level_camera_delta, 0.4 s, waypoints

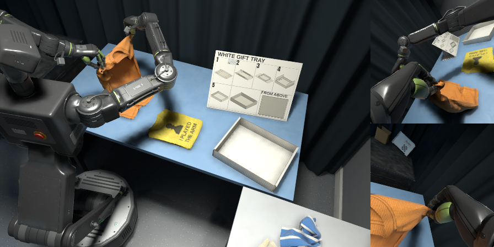R -273 808 1234, -23 94 25, -62 -34 70, 1, tips 13 36 125, 22 52 126, 1 53 127, -13 47 122, -27 49 110. L -369 803 974, 32 94 13, -88 34 -34, 0, tips 14 -38 125, 21 -52 126, 4 -53 126, -12 -47 122, -27 -49 109. Base. Camera 1892, 1 78 63, 100 -1 0

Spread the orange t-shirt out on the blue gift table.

R458539515497499497499t507539480i497478490m504486493r500501500l500500500 L459540515498496505501t506463480i498523489m501512494r500500500l500500500 B500500500
